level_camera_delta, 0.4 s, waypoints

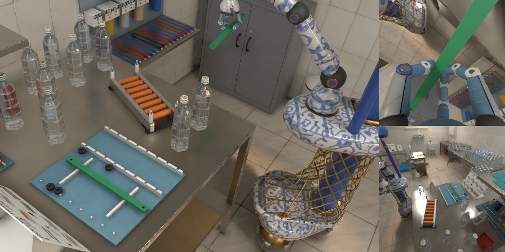R 260 862 1697, 7 100 -3, -89 8 44, 16, tips 0 -24 146, 6 10 141, -7 10 141. Base. Camera 1200, 6 66 75, 100 -9 0

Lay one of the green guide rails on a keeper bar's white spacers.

R499500501500500500485t500523489i488487490m512487490 B546428581
